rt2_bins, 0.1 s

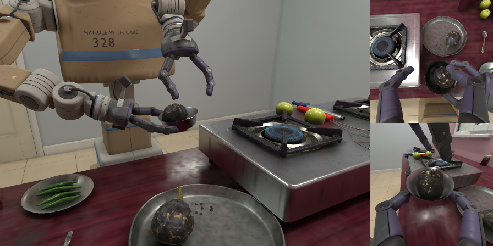R 512 14 132, 33 91 -26, 94 -34 0, 70, tips 0 -46 146, 0 41 147. L 530 59 209, 57 -1 -82, 0 -100 1, 69, tips 0 40 146, 0 -46 146. Camera 1053 -196 344, -85 39 -34, 42 91 -1

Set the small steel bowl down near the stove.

0 128 128 128 128 128 128 143 128 128 128 128 128 128 131 132 129 128 128 128 130 128 128 128 128 128 128
